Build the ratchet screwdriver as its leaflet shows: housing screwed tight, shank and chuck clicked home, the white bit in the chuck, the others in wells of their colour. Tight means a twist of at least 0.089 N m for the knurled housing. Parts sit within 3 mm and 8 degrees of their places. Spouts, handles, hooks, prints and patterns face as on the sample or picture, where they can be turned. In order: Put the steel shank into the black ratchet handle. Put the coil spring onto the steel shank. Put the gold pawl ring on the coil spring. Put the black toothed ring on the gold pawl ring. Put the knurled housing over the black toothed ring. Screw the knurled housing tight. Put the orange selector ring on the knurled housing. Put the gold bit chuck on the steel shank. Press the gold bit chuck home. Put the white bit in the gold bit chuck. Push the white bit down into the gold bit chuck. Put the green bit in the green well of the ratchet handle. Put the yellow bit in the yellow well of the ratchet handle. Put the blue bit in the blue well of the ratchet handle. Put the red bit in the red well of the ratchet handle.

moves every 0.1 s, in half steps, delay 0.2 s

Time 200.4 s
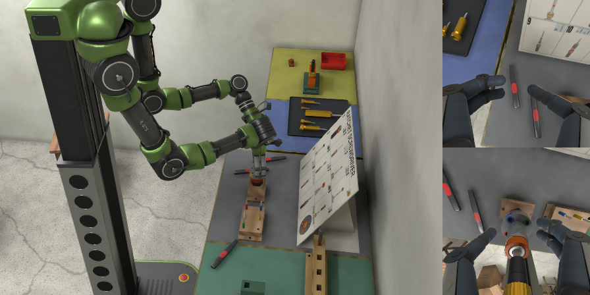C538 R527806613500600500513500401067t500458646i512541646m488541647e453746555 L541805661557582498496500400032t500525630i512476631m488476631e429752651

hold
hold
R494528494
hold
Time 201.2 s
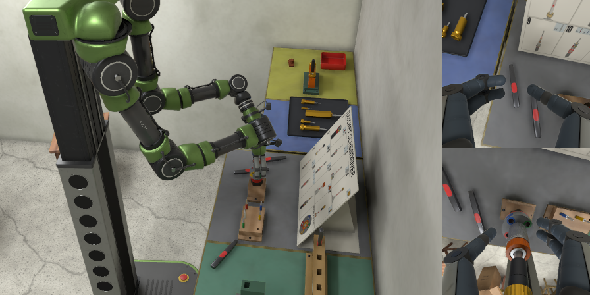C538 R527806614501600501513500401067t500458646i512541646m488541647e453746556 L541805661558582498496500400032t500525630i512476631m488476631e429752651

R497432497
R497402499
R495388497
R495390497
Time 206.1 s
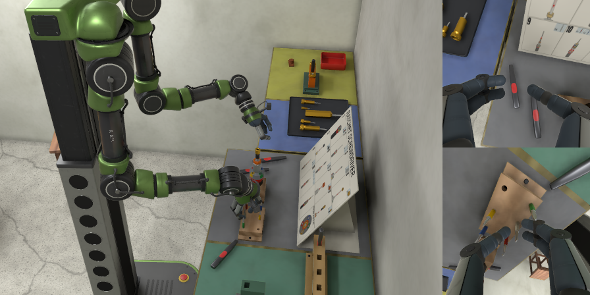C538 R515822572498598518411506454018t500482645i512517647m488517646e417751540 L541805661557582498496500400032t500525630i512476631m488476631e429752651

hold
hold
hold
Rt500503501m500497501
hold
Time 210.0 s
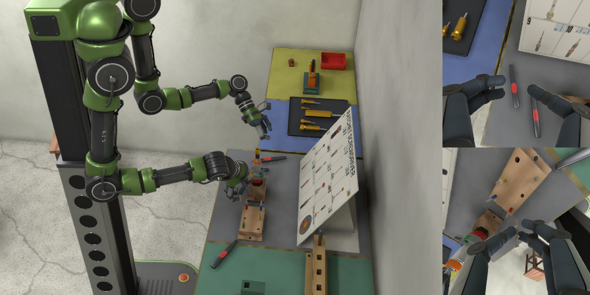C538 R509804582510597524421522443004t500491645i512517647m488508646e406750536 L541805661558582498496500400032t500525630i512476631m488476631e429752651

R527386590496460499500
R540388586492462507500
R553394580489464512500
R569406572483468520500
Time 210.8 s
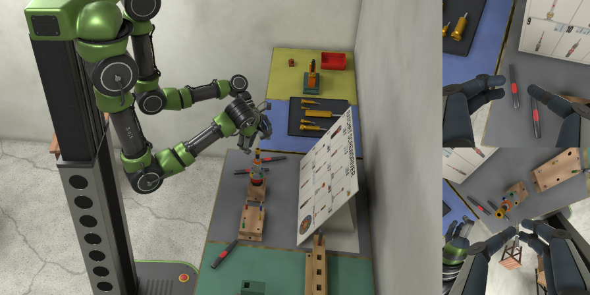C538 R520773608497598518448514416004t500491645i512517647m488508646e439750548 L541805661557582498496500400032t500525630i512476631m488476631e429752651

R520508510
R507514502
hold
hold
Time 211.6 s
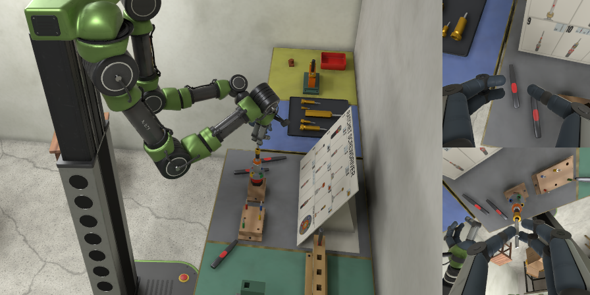C538 R528771613484598510453501412004t500491645i512517647m488508646e456745556 L541805661557582498496500400032t500525630i512476631m488476631e429752651

R495510497
R495512497
hold
R497506499
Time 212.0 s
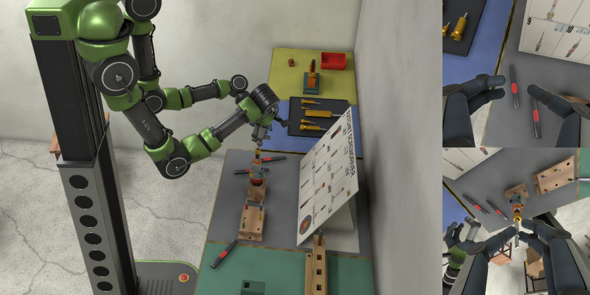C538 R528772613485598510453501412004t500491645i512517647m488508646e455746556 L541805661557582498496500400032t500525630i512476631m488476631e429752651

hold
hold
hold
hold
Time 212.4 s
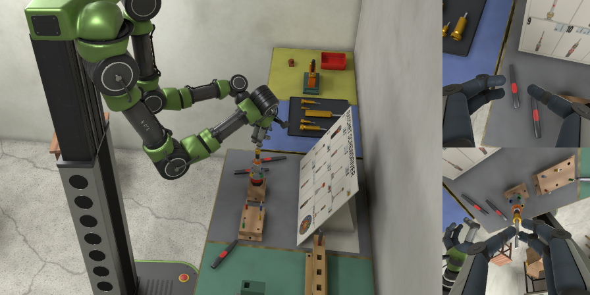C538 R528773613485598510453501412004t500492645i512517647m488508646e455746556 L541805661557582498496500400032t500525630i512476631m488476631e429752651

R497506499
R497512499
R497512499
hold
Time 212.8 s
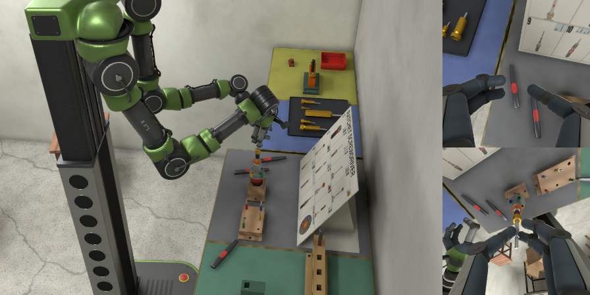C538 R528773613485598510453501412004t500492645i512517647m488508646e455746556 L541805661557582498496500400032t500525630i512476631m488476631e429752651

hold
hold
hold
Rt500501500m500499499
Rt500501500m500499500
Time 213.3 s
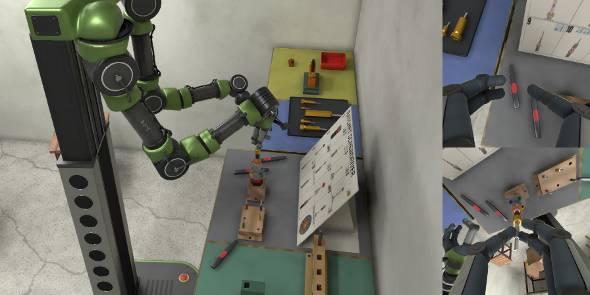C538 R528774613485598510453501412004t500492644i512517647m488508646e455746555 L541805661557582498496500400032t500525630i512476631m488476631e429752651

Rt500498500i500502500m500501500
Rt500497500i500503500m500503500
Rt500496500i500505500m500504500
Rt500490500i500508500m500511500
Rt500482500i500515500m500518500
Ri500511500
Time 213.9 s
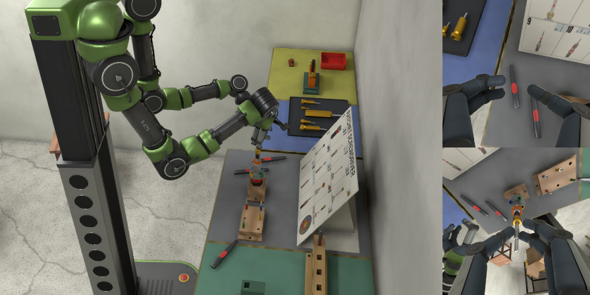C538 R528775613485598510453501412010t500489645i512519647m488511646e454746555 L541805661557582498496500400032t500525630i512476631m488476631e429752651

Ri500504500
Rt500496501i500498500
R497500499499500498500
R496500499497500497500
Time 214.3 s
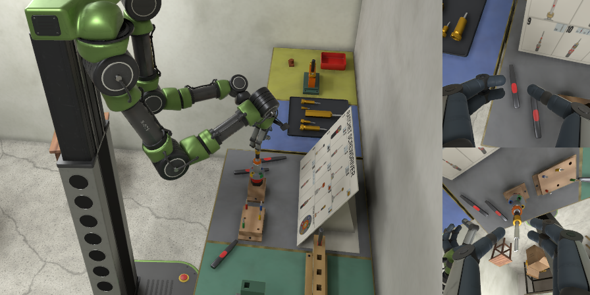C538 R528775613485598510453501412041t500472645i512531647m488527646e454746555 L541805661557582498496500400032t500525630i512476631m488476631e429752651

R496500499496500495500
R494500500496500493500
R494500500496500493500
R494500500496500493500
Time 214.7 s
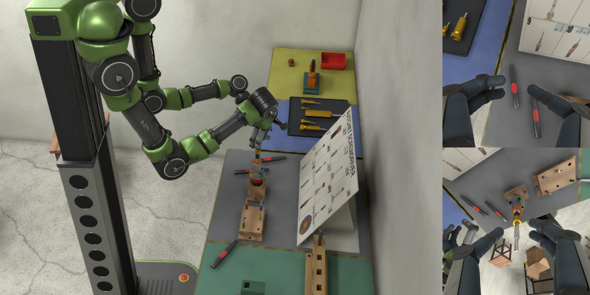C538 R528775613486599508453501412041t500470646i512529647m488529646e454746555 L541805661557582498496500400032t500525630i512476631m488476631e429752651

R496500499496500493500
R496500501496500493500
R496500501496500493500
R496500499496500493500
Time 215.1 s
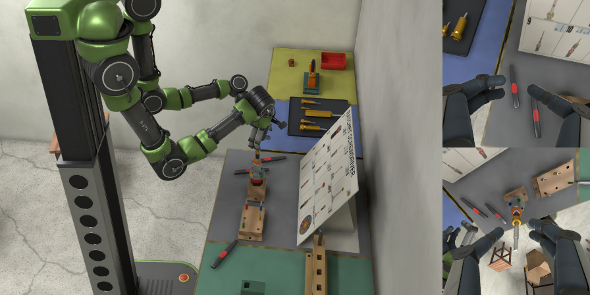C538 R528775613489599506453500412041t500470646i512529647m488529646e452746555 L541805661557582498496500400032t500525630i512476631m488476631e429752651

R494500500496500493500
R494500500495500491500
R494500500495500491500
R494500500496500493500
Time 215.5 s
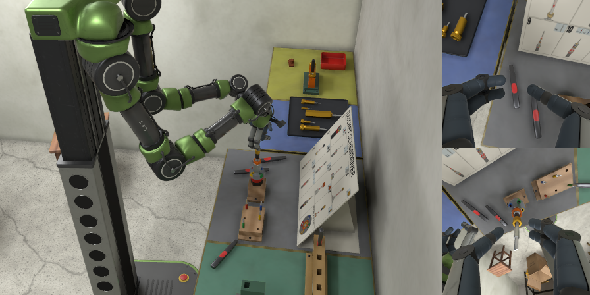C538 R527775613493600504453500412041t500470646i512529647m488529646e451747555 L541805661557582498496500400032t500525630i512476631m488476631e429752651

R496500499496500493500
R496502499498500492500
R496510499
R496524499499500496500
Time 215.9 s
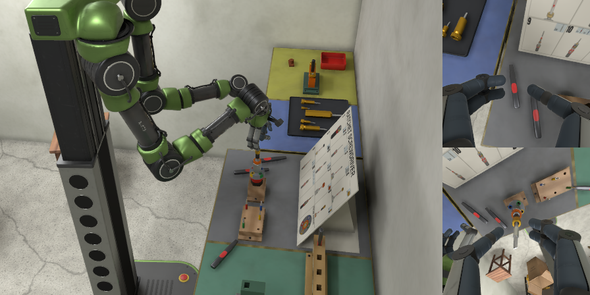C538 R527776613497600501453500412041t500470646i512529647m488529646e450747555 L541805661557582498496500400032t500525630i512476631m488476631e429752651

R496540499
R497554499
R497560499
R497562499
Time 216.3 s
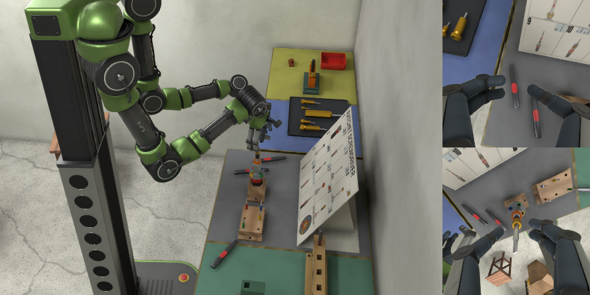C538 R527778613500600500453500412041t500470646i512529647m488529646e448748555 L541805661557582498496500400032t500525630i512476631m488476631e429752651

R497556499
R497548499499500498500
R497538499
R497530499
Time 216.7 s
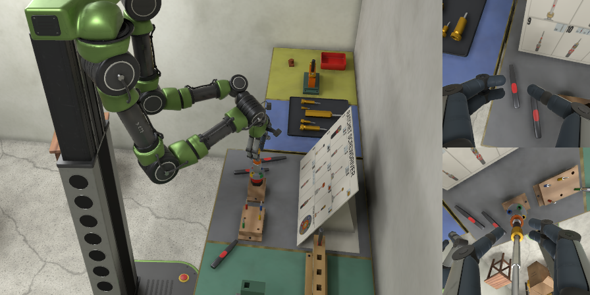C538 R527788613500600500453500412041t500470646i512529647m488529646e446748554 L541805661557582498496500400032t500525630i512476631m488476631e429752651

R497530497
R497530497
R497528497
hold
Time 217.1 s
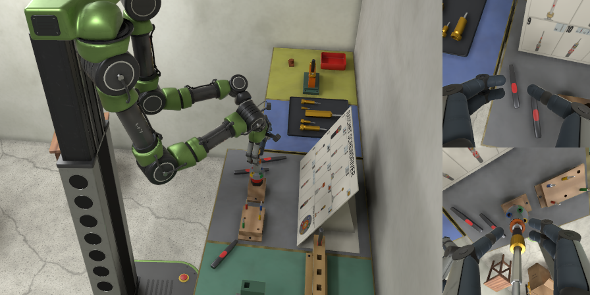C538 R527793614501600500453500412041t500470646i512529647m488529646e445749553 L541805661557582498496500400032t500525630i512476631m488476631e429752651

hold
hold
hold
R494510494
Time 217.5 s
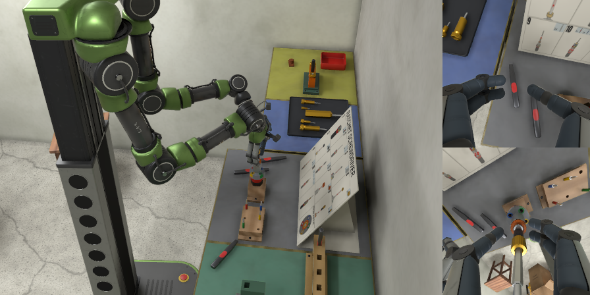C538 R527793614502600501453501412041t500470646i512529647m488529646e445749553 L541805661558582498496500400032t500525630i512476631m488476631e429752651

R494490494
R494462495
R497432497
R497402499
R496388499
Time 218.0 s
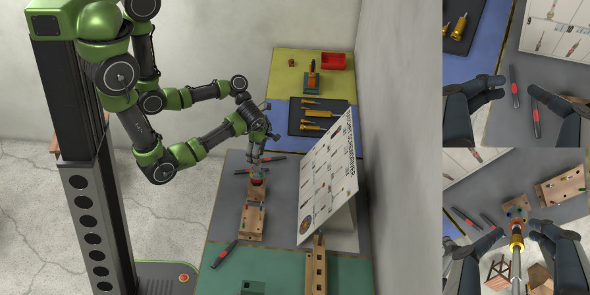C538 R527791613500600500453500412041t500470646i512529647m488529646e445749553 L541805661557582498496500400032t500525630i512476631m488476631e429752651

R496390499
R496398499
R497418499
R499436498
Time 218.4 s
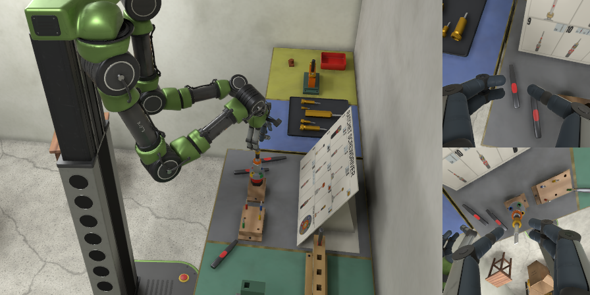C538 R527775613501600500453500412041t500470646i512529647m488529646e448748555 L541805661558582498496500400032t500525630i512476631m488476631e429752651

R499460498
hold
hold
hold
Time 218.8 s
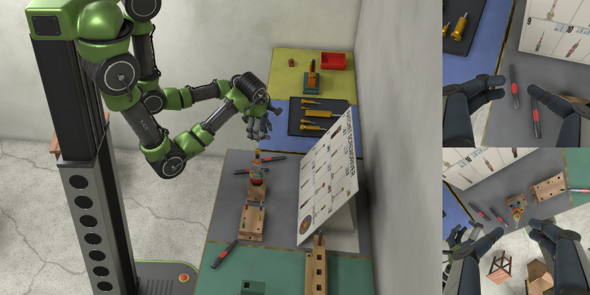C538 R527765613500600500453500412041t500470646i512529647m488529646e451747557 L541805661557582498496500400032t500525630i512476631m488476631e429752651

R497498499
hold
R497498497t500505500i500496500m500496500
R492498482505500494500t500512500i500488500m500488500
R488498462511500488500t500504499i500497500m500498500
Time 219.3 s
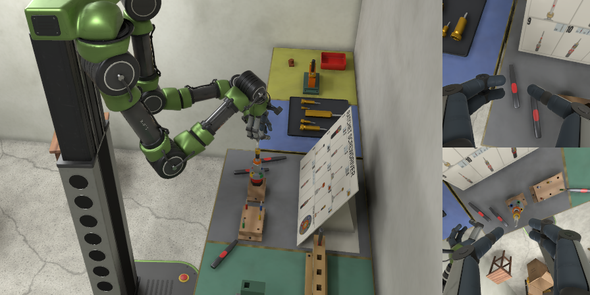C538 R527764613500600500453500412041t500470646i512529647m488529646e452746557 L541805661557582498496500400032t500525630i512476631m488476631e429752651

R479502435519502479500t500503500i500498500m500498500
R475504414523502472500t500501500i500498500m500498500
R470510400526502471500t500506499i500496499m500496499
R469518395525502473500t500504500i500496500m500497500
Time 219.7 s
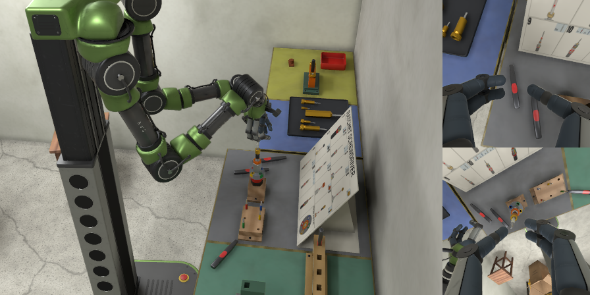C538 R526764609505600504453506412029t500477646i512523647m488523647e447748553 L541805661557582497496500400032t500525630i512476631m488476631e429752651

R469534396521504481500t500502500i500499500m500499500
R473550402517504488500t500504498i500496499m500497499
R475568409510504499500t500501500i500499500m500499500
R479584414504504507500t500504499i500497499m500498499
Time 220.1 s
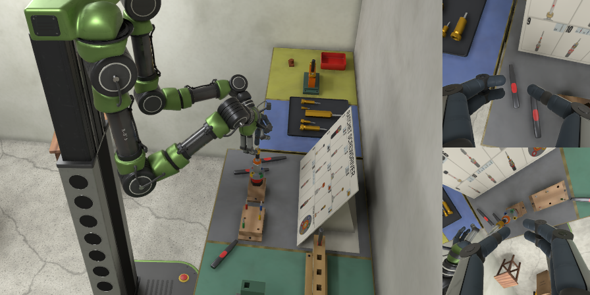C538 R522767594519597517455525414021t500481645i512519647m488520646e428752542 L541805661558582498496500400032t500525630i512476631m488476631e429752651

R479602421499502517500t500505498i500496499m500496499
R481614422495502525500t500499500i500500501m500500501
R481624426493502532500t500501500i500498500m500499500
R481626428492502534500t500496502i500501501m500500501
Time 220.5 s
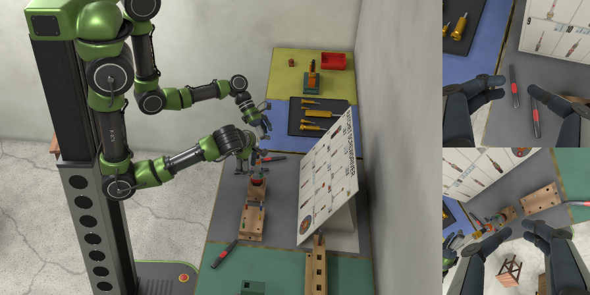C538 R519779580518596521453528416015t500485644i512516646m488518645e417751540 L541805661557582498496500400032t500525630i512476631m488476631e429752651

R483624434492502534500i500501500
R484614438493502530500t500497501
R488594449493500525500
R489572459495500518500
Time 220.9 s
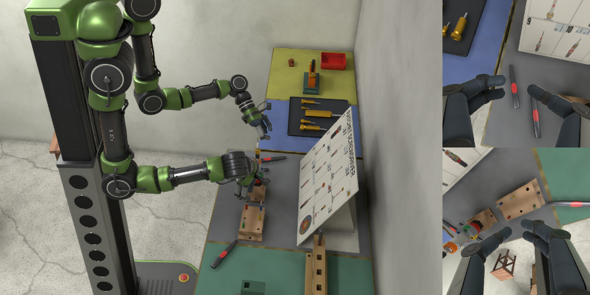C538 R516799569502598518448516416016t500483645i512516646m488517646e419751541 L541805661557582498496500400032t500525630i512476631m488476631e429752651

R492544475495500512500
R494522487
hold
hold
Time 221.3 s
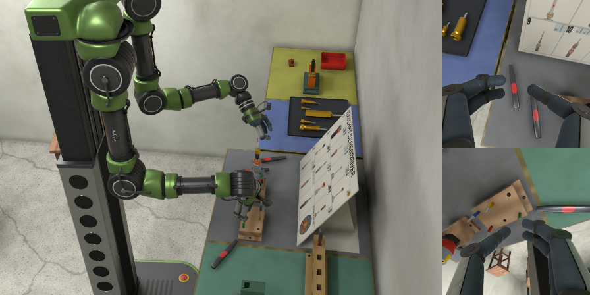C538 R514812562490598515446508416018t500482645i512517646m488517646e424752541 L541805661557582498496500400032t500525630i512476631m488476631e429752651

hold
R500516500
R500532500
R500548500501500497500
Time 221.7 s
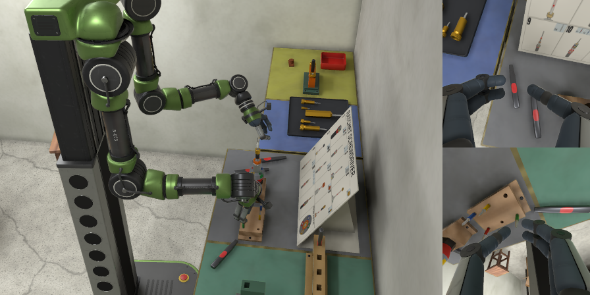C538 R514813561489598514446506416018t500482645i512517646m488517646e424752541 L541805661557582498496500400032t500525630i512476631m488476631e429752651

R498554501
R498550501
R498538501
R498524501
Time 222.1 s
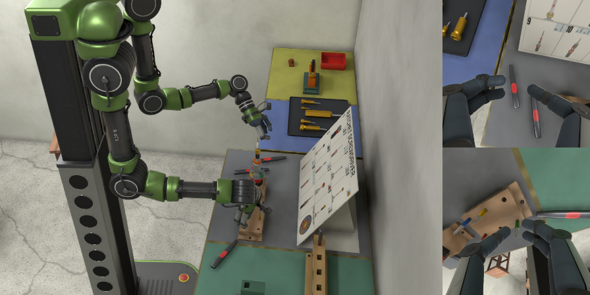C538 R514820561489598515446507416018t500482645i512517646m488517646e425752541 L541805661557582498496500400032t500525630i512476631m488476631e429752651

hold
hold
hold
hold
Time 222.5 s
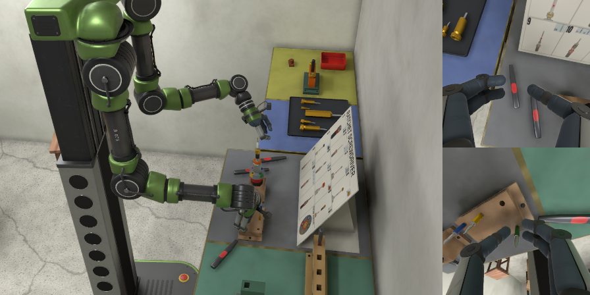C538 R514824561490598515446507416018t500482645i512517646m488517646e426752541 L541805661557582498496500400032t500525630i512476631m488476631e429752651

Rt500504501m500497501
R497498499
Rt500504500m500497500
Rt500506499m500495499
Rt500506499m500495499
Rt500506499m500495499
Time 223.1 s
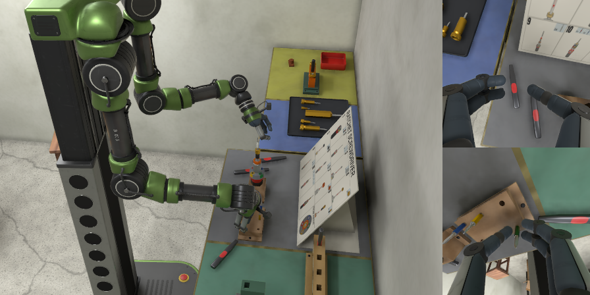C538 R514824561490598515446507416013t500486646i512517646m488515647e426752541 L541805661557582498496500400032t500525630i512476631m488476631e429752651

Rm500495499
Rm500495499
Rt500502499
Rt500503498m500495498
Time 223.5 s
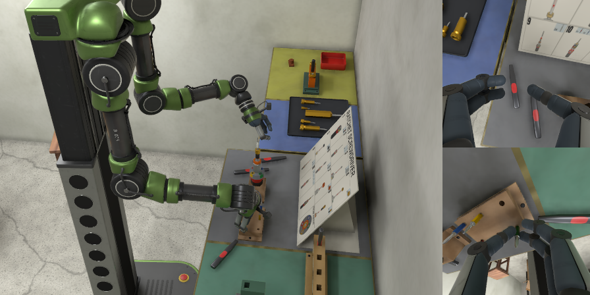C538 R514824561490598515446507416005t500491645i512517646m488510646e426752541 L541805661557582498496500400032t500525630i512476631m488476631e429752651

Rt500504498m500494497
Rt500505498
Rm500494497
Rt500506498
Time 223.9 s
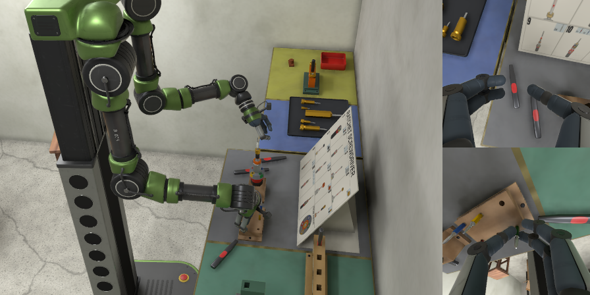C538 R514824561490598515446507416004t500492645i512517646m488509646e426752541 L541805661557582498496500400032t500525630i512476631m488476631e429752651

hold
R498492501
R498486501
R498474501
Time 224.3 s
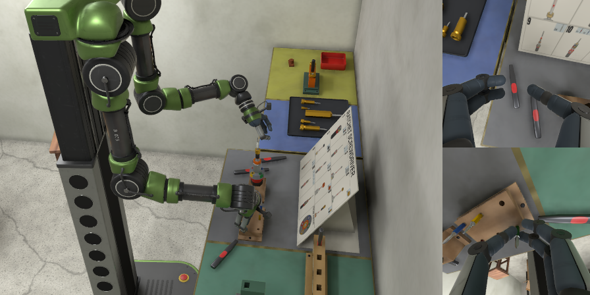C538 R514824561490598515446507416003t500493645i512517646m488509646e426752541 L541805661557582498496500400032t500525630i512476631m488476631e429752651

R498466501
R500462500
R497464499
R497474499
